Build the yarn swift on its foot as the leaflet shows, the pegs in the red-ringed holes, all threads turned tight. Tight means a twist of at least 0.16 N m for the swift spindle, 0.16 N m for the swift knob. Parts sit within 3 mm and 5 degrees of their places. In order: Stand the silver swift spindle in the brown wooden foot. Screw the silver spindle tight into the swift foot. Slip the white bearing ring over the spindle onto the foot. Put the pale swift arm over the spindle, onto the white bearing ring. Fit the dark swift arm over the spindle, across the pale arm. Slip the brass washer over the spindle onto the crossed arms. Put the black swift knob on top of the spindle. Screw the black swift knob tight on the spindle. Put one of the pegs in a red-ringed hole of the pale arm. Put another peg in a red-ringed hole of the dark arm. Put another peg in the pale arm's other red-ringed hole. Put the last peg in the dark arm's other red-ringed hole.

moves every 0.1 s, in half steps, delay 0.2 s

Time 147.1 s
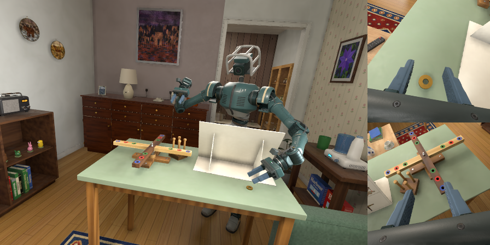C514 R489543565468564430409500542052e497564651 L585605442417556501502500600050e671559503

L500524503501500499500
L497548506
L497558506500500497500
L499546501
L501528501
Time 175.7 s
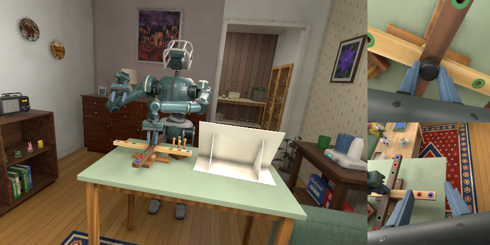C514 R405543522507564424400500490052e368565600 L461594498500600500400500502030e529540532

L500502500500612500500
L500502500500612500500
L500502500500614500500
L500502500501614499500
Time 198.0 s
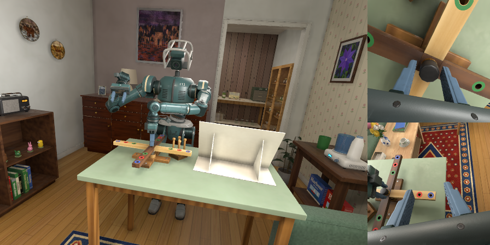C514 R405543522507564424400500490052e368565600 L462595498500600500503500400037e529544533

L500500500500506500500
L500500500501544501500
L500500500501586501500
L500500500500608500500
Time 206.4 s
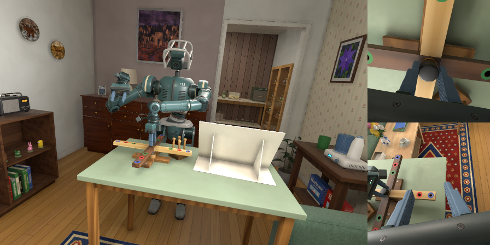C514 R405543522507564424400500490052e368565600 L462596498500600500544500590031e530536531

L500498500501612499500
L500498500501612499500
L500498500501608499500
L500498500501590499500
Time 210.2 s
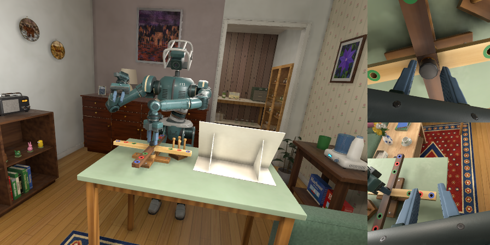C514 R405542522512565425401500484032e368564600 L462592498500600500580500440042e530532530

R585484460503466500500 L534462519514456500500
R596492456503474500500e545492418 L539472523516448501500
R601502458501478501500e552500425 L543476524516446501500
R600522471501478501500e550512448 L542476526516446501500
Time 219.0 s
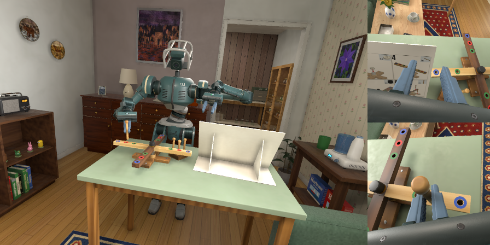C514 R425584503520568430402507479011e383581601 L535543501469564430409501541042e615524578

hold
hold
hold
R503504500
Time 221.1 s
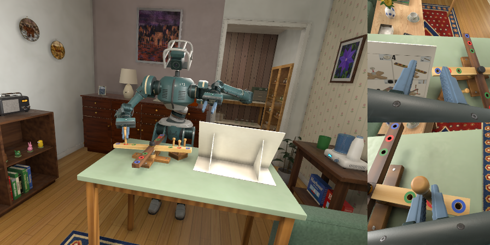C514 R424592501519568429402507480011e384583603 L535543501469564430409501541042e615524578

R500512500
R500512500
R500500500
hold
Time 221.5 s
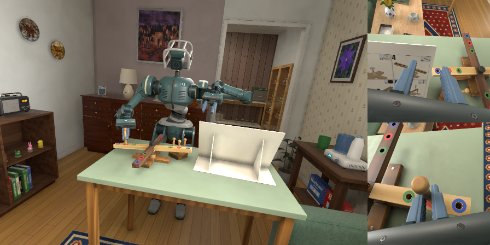C514 R424594501520567429402507480011e384584604 L535543501469564430409501541042e615524578

hold
hold
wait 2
R500494500500500506500
R501486499500500511500
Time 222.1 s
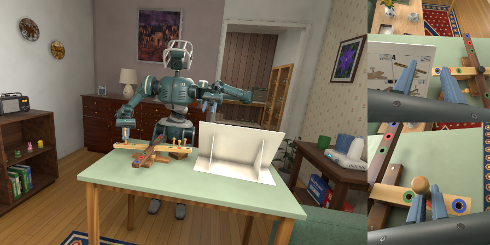C514 R424594501519568429402507480011e384583604 L535543501469564430409501541042e615524578

R503484497500500511500
R504486496500500508500
hold
hold
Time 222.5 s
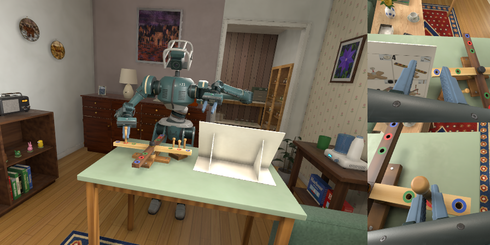C514 R425591501515569429402501480011e384583601 L535543501469564430409501541042e615524578

R500500500
hold
R500500500500500500521
hold
hold
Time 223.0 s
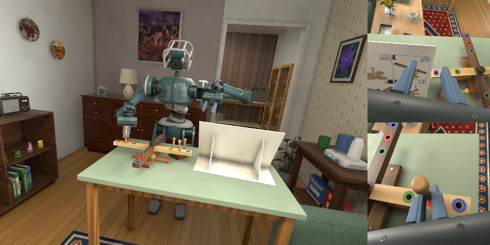C514 R425591500514569429402499480015e385582600 L535543501469564430409501541042e615524578

hold
R499498501
R497490509
R495478520
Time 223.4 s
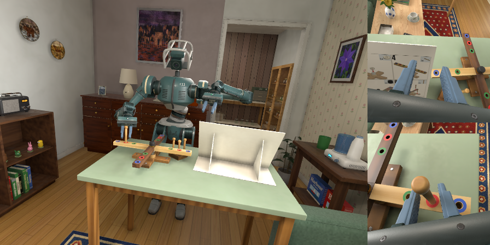C514 R425591501514569429402499480032e385582600 L535543501469564430409501541042e615524578

R488468539500498500500
R486464553500492500500
R510478556500480500500
R547494550500466500500
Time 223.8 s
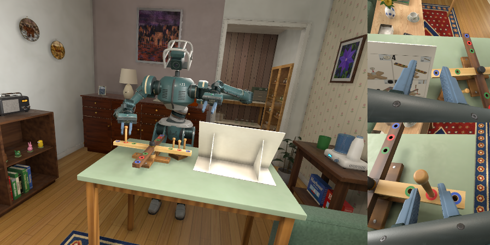C514 R423585508516569429403499478032e380580604 L535543501469564430409501541042e615524578

R582500533500462500500
R604496519500464500500
R615498515501464499500
R616504517501464499500
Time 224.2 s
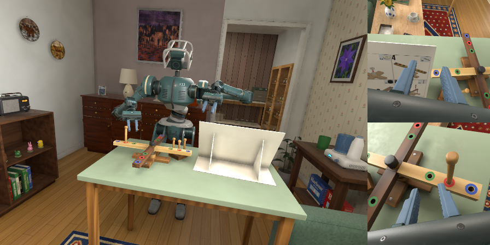C514 R437584515532569435411499455032e380580604 L535543501469564430409501541042e615524578

R614512517500462500500
R614518517500462500500
R612516510500466500500
R612510504501472499500
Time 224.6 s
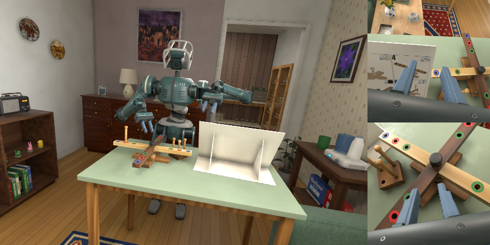C514 R461586518548569446426499433032e388583595 L535543501469564430409501541042e615524578

R606502496501478499500e569510450
R597498490500484500500
R576496490500490500500
R551496493500494500500
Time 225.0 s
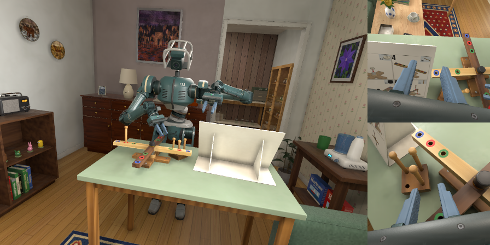C514 R483587518556570456438500421032e402585585 L535543501469564430409501541042e615524578

R525498497
R508500500499498499500
hold
hold
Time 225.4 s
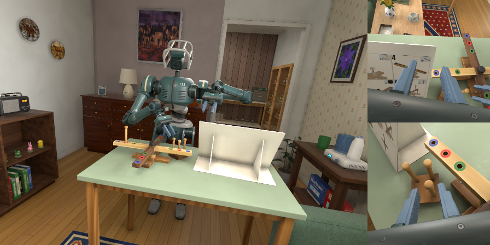C514 R491586517558570457441500419032e407584581 L535543501469564430409501541042e615524578

R503516494
R508534491
R512550490
R515556490
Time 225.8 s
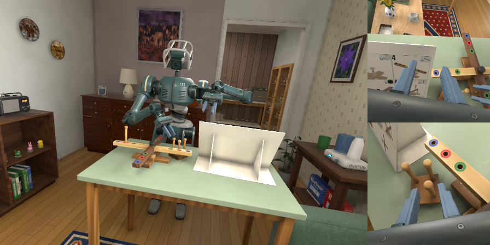C514 R491590516558569457441500419032e407585582 L535543501469564430409501541042e615524578

R517558488
R514556488501500501500
R512548490
R510534493
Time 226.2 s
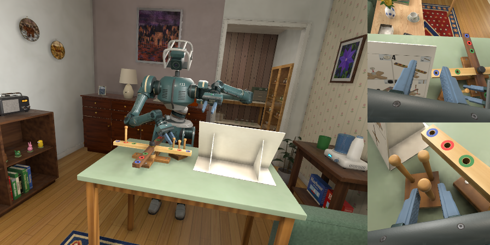C514 R494601513558570458441500419032e410587584 L535543501469564430409501541042e615524578

R506518497
hold
hold
hold
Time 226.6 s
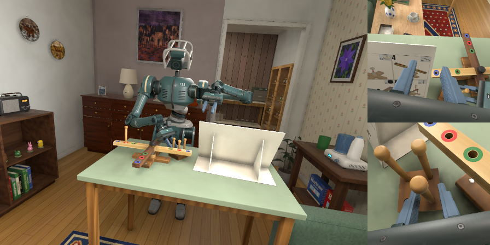C514 R496606512558570458441500419032e411588585 L535543501469564430409501541042e615524578

R500500500500500500468
hold
hold
hold
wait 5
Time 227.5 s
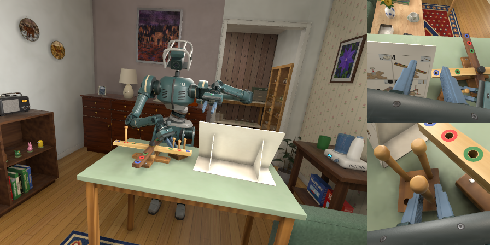C514 R496606512558570458441500419012e411588585 L535543501469564430409501541042e615524578

hold
R500492500
R500480500
R499458499
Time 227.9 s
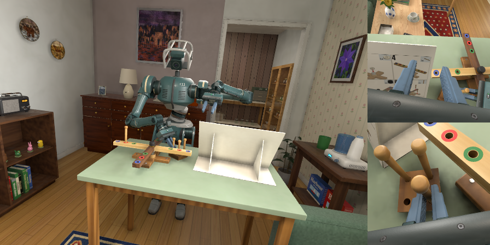C514 R496606512558570458441500419011e411588585 L535543501469564430409501541042e615524578

R499438499
R487424490500502500500
R467422474501508499500e495478470
R447426460503510500500
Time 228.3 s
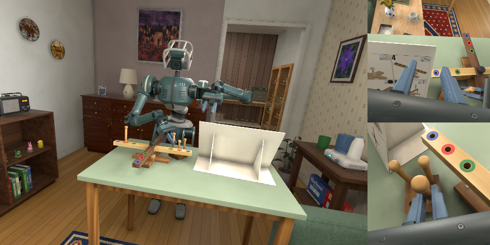C514 R495596512558570458441500419011e411586582 L535543501469564430409501541042e615524578

R438432452503512500500
R436438442503512500500
R439448434503512500500
R441458425501512501500
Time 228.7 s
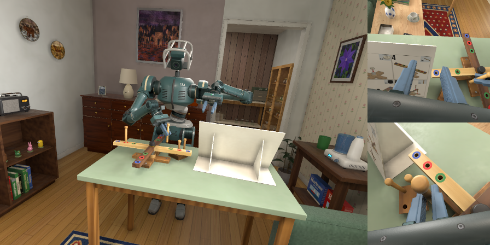C514 R483580502554570454434502425011e407578574 L535543501469564430409501541042e615524578

R444470417500512500500
R450484411501514499500
R454500406503516500500e516470471
R459516406503520500500
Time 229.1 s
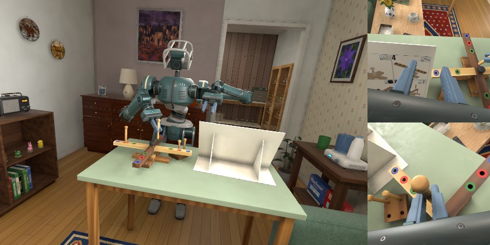C514 R471573485550571451428503431011e406570567 L535543501469564430409501541042e615524578

R466534408503524500500
R468544412501524501500
R470542419500522500500
R474536431500516500500
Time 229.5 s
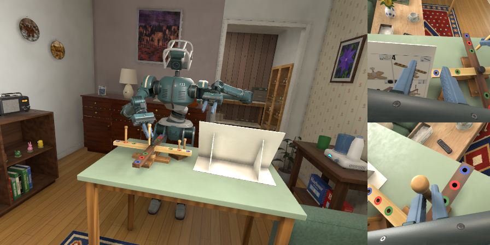C514 R463579466542572445418505443011e411565561 L535543501469564430409501541042e615524578

R480526448500512500500
R489516468500508500500
hold
hold
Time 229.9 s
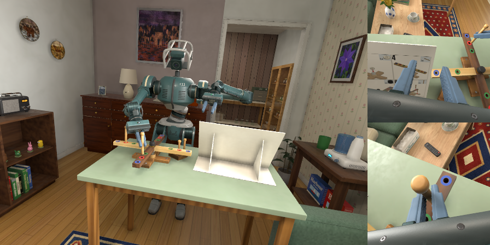C514 R458584455538573442413505450011e415561557 L535543501469564430409501541042e615524578

hold
hold
R499504499
R499506499
R499510499
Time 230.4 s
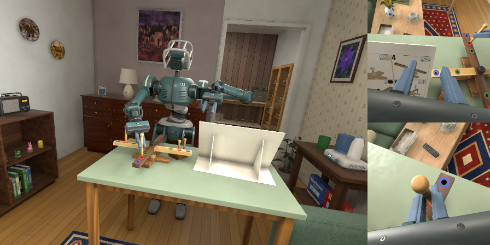C514 R458584455537572442413505451011e416560557 L535543501469564430409501541042e615524578

R500512500
R500512500
R501510499
R500510500
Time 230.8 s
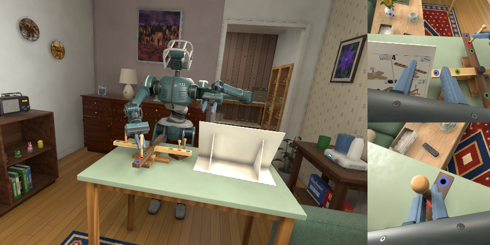C514 R458586454537572442413505451011e416560557 L535543501469564430409501541042e615524578

R500510500
R500510500
R500510500
R500510500
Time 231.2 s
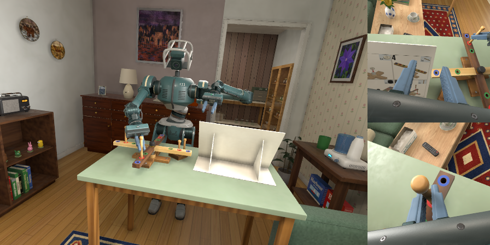C514 R458588454537572442413505451011e416561557 L535543501469564430409501541042e615524578

R500512500
R500512500
R500512500
R500512500
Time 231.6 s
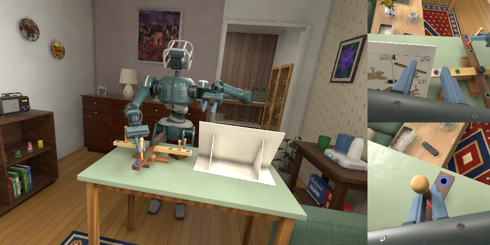C514 R458590454537572442413505451011e417562558 L535543501469564430409501541042e615524578

R500512500
R500512500
R500512500
R500512500
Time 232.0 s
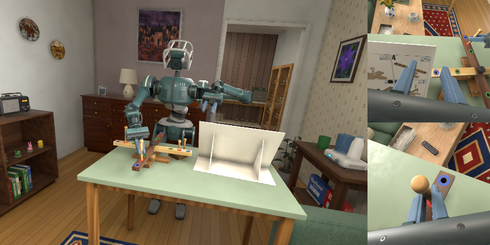C514 R458593454537572442413505451011e417562558 L535543501469564430409501541042e615524578

R500510500
R499510499
R499512499
R500500500
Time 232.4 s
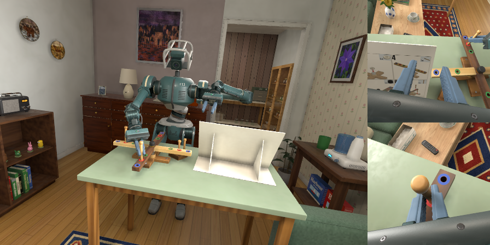C514 R458594454537572442413505451011e417563558 L535543501469564430409501541042e615524578

hold
hold
hold
hold
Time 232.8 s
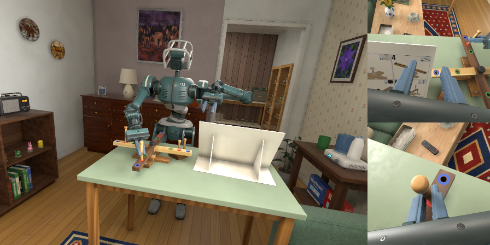C514 R458594454537572442413505451011e417563558 L535543501469564430409501541042e615524578

hold
R500494500497500503500
R501486501494500506500
R500482503493500504500
R500484503494500503500
R501492501496500502500
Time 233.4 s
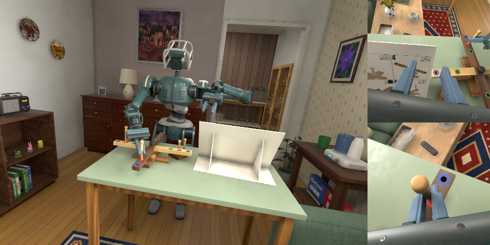C514 R458592455535572440413502451011e416563559 L535543501469564430409501541042e615524578

hold
hold
R500500500
R500500500500500500521
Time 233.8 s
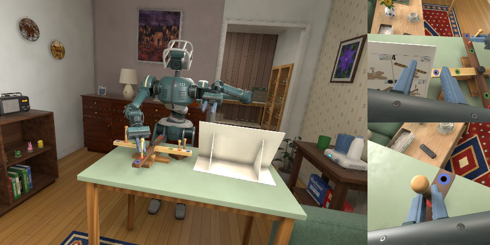C514 R458591455535571438413500451011e415564559 L535543501469564430409501541042e615524578

hold
hold
hold
R499498501
R495488509
